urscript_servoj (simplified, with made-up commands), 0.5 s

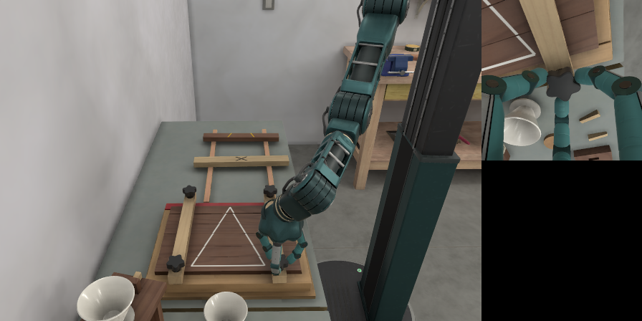R joints -67 48 37 -38 -98 -73, 341 446 106, 0 0 -100, -75 66 0, 35, tips 0 -27 152, 22 13 153, -22 13 152. Torso joints 811. Base. Camera 380 1050 739, 7 -85 -52, -100 -8 -1
servoj([-1.1697, 0.8430, 0.6405, -0.6603, -1.7102, -1.2691])
rq_move(195)
set_thumb([0.000, -0.027, 0.152])
set_index([0.022, 0.013, 0.153])
set_middle([-0.022, 0.013, 0.152])
set_torso([0.811])
set_base([0.000, 0.000, 0.0000])

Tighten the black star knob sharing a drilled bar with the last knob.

servoj([-1.1697, 0.8472, 0.6302, -0.6578, -1.7123, -1.2595])
rq_move(166)
set_thumb([0.000, -0.035, 0.152])
set_index([0.029, 0.017, 0.152])
set_middle([-0.028, 0.016, 0.153])
set_base([0.000, 0.000, -0.0002])
